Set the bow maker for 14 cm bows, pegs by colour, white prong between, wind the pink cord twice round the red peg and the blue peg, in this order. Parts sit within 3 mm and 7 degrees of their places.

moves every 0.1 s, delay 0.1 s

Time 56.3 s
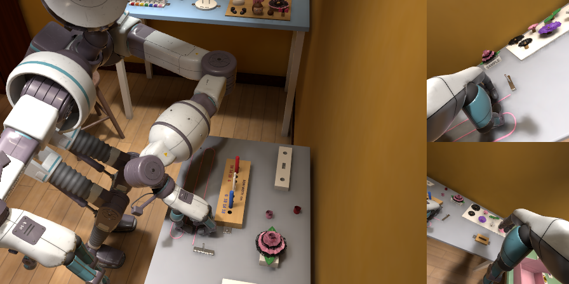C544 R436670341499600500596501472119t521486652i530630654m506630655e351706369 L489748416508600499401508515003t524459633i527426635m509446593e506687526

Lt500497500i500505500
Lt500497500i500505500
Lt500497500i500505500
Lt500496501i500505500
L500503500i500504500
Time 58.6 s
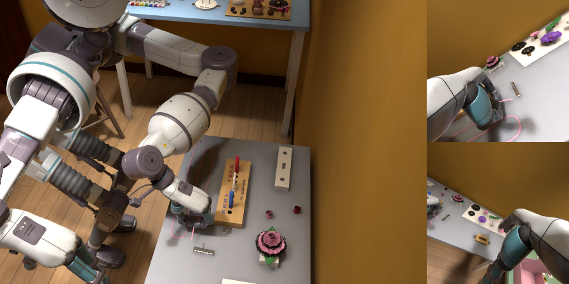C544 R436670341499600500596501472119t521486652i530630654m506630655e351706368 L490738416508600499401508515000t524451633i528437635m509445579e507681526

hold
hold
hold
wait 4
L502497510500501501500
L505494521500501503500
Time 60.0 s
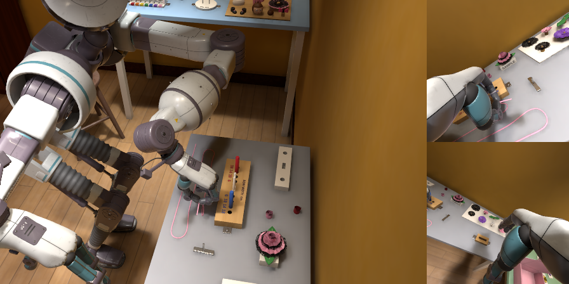C544 R436670341499600500596501472119t521486652i530630654m506630655e351706369 L494732436501600499401501516000t524451633i528437635m509444579e516674548

L510499555e512476551
L510499555e510485552
L509500555e509496554
L510500555e507500555
L512500554e504499556
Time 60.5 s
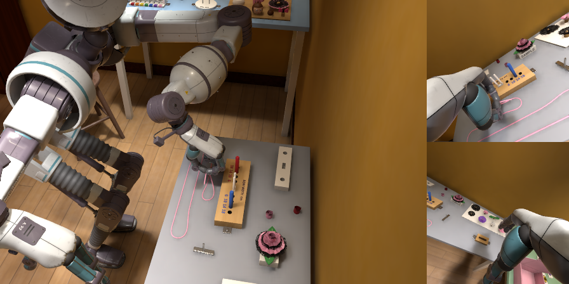C544 R436670341500600500596501472119t521486652i530630654m506630655e351706369 L498731464501600499401501516000t524451633i528437635m509444579e521667575

L519501551e501499557
L527500544501499501500e499497557
L539501529e498500547
L549500514e497501532
L555500500e498502517
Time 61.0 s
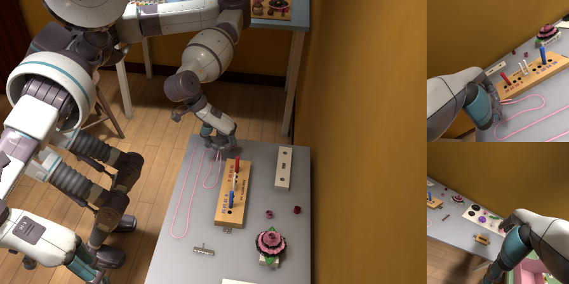C544 R436669341500600500596500472119t521486652i530630654m506630655e351706369 L512732485500600500401500515000t524451633i528437635m509444579e521667600

L555500493e500510509
L552500485
L548501478
L536500464
L520501453e503502456
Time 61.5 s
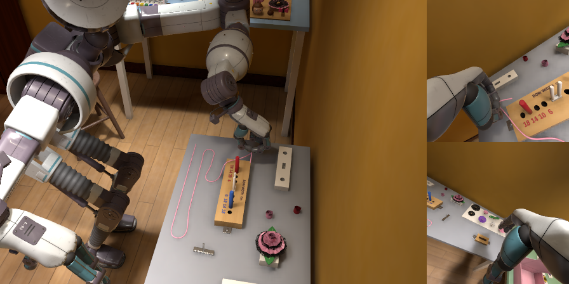C544 R436669341499600500596501472119t521486652i530630654m506630655e351706368 L538732479499600501401499515000t524451633i528437635m509444579e521671597

L505502445e502501449
L496502443e499499444
L490503443e497501443
L490501443e495502445
L489502444e492503444
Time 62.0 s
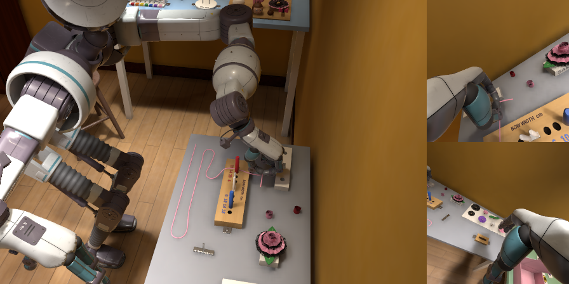C544 R436670341499600500596501472119t521486652i530630654m506630655e351706369 L539732452499600501401499515000t524451633i528437635m509444579e521672569

L490501444e489502445
L488500444e487503447
L485503446e485504448
L475502453e485504455
L464500463e486501464
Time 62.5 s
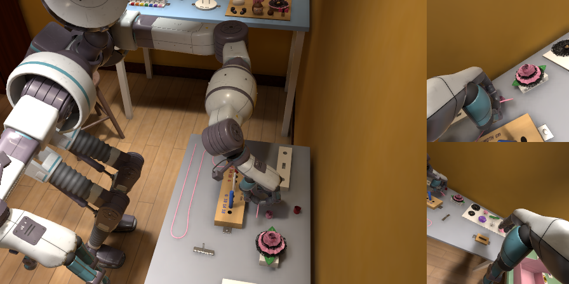C544 R436670341499600500596501472119t521486652i530630654m506630655e351706368 L534733425499600501401499515000t524451633i528437635m509444579e515673543

L454501482e491500479
L451499497e495498489
L459499505e498498496
L471500504
L486501502
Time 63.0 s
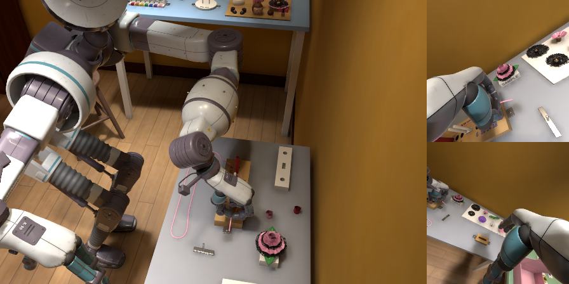C544 R436670341499600500596501472119t521486652i530630654m506630655e351706369 L513733419501600500401501515000t524451633i528437635m509444579e512673537

hold
hold
hold
hold
hold
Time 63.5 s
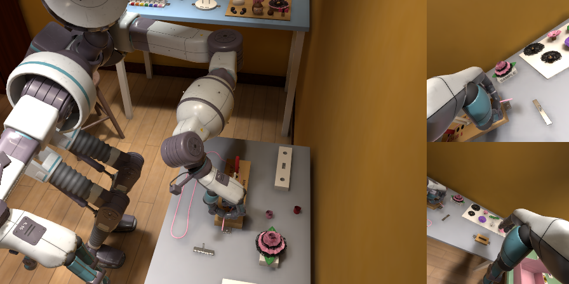C544 R436670341499600500596501472119t521486652i530630654m506630655e351706369 L511734420500600500401500515000t524451633i528437635m509444579e512673536

L500500500
hold
hold
L490500502
L479500504
